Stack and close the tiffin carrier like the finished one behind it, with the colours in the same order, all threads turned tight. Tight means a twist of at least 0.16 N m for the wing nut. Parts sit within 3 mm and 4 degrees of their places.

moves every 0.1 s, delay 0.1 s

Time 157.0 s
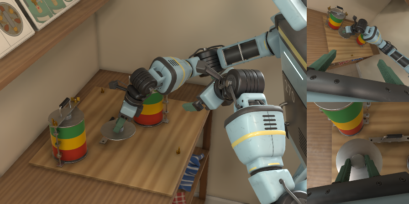C531 R472731590457590508518500598037e555691637 L531658521462554575568462562110e571674421

R529474537500512499500
R528473537500511499500
R528473538499511500500
R528474539499512500500
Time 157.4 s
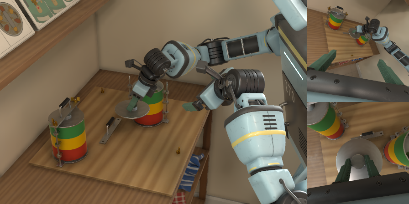C531 R485719606459590515534500594037e562688651 L531658521462554575568462562110e571674421

R528476539500512499500e518484531
R527479540500512499500e520478532
R525485543500512500500e525481531
R522493542500510500500
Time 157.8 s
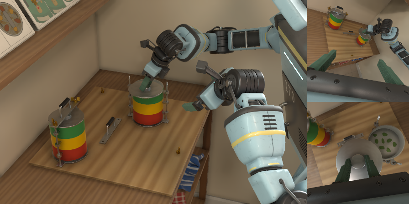C531 R497710623462590522550501586037e572680665 L531658521462554575568462562110e571674421

R518501537500508499500
R512502529500507500500
R507503520500505500500
R504502512500503500500
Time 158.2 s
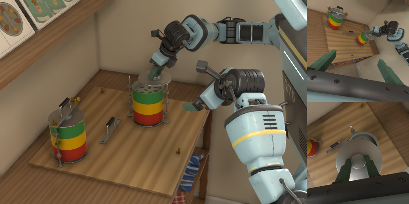C531 R504710638465590526560501580037e580677672 L531658521462555575568462562110e571674421

R501501506
hold
R500500500
hold
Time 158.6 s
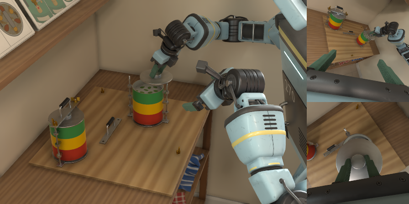C531 R504710640465590527562501579037e581677673 L531658521462555575568462562110e571674421

R497501502
R492504506501500500500
R487508510502500500500
R483510512502500501500
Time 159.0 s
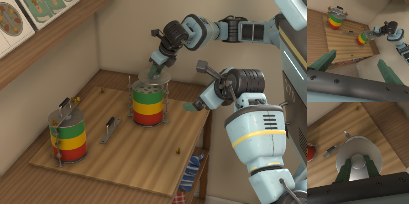C531 R501712643465590528562499579037e580678672 L531658521462555575568462562110e571674421

R485514510502500501500
R491518507
R497519503
R499515500
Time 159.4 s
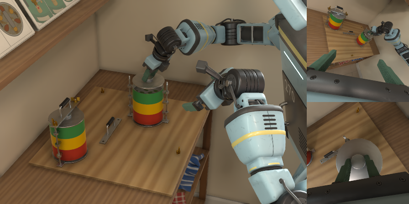C531 R496719646465589529562498579037e580680671 L531658521462555575568462562110e571674421

R500511500
R500509500
R500506500501500500500
hold
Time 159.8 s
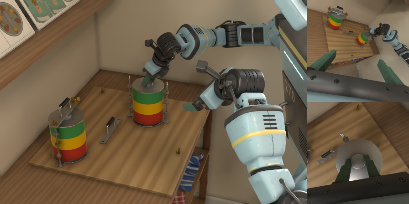C531 R496723646465589530562498579037e580682671 L531658521462555575568462562110e571674421

hold
hold
R500501500500500500514
hold
hold
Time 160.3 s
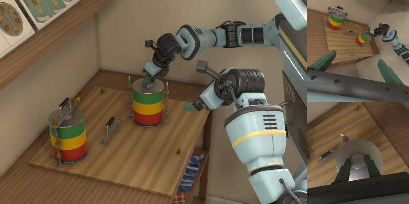C531 R496724646464589530562498579051e580682671 L531658521462555575568462562110e571674421

hold
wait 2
R501491499500500500540
R502482498500500500540
R497480496500500500540
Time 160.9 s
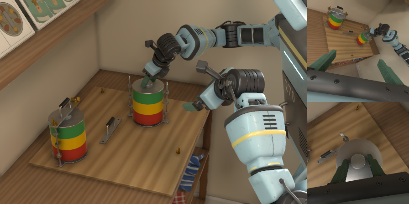C531 R497721646464588530562498579061e580681671 L531658521462555575568462562110e571674421

R490485492499499499532
R480489487499497499500
R471491484499495499500
R462493480498493498500
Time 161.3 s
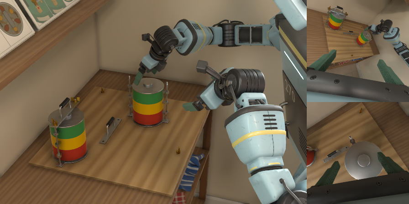C531 R490715641464589528559498581101e572681665 L531658521462555575568462562110e571674421

R457496476498492498500
R455504475498492498500
R456512476499492498500
R462524479499492498500
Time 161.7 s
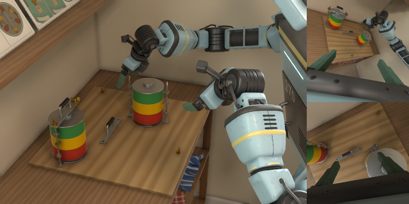C531 R472715631465591521550499587101e557680650 L531658521462555575568462562110e571674421

R470535483498493498500
R479544489498493498500
R487548493499492498500
R494545496499493498500
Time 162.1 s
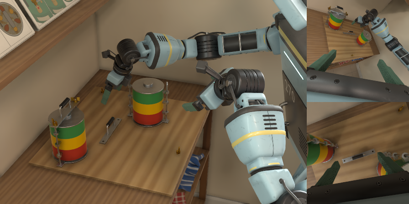C531 R460730625467593515540499592101e551683638 L531658521462555575568462562110e571674421

R499538498499495499500
R500528500499496499500
R501520500499497499500
R500509500
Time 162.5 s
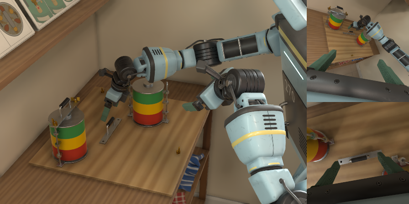C531 R459745624468594511532500595101e551686634 L531658521462555575568462562110e571674421

hold
hold
R505507499
R508515498501500501500
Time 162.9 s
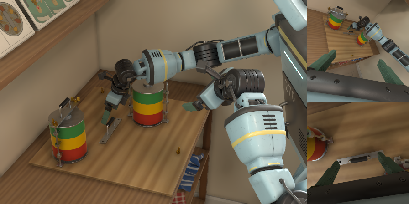C531 R459747624468594511532500595101e552687635 L531658521462554575568462562110e571674421

R505520499
R499519500
R497519501
R497518501
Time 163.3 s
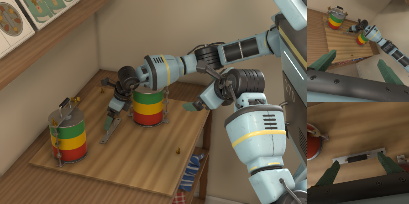C531 R461755623467594511532500595101e553690632 L531658521462555575568462562110e571674421

R497514501
R497510501
R498505500
R500502500
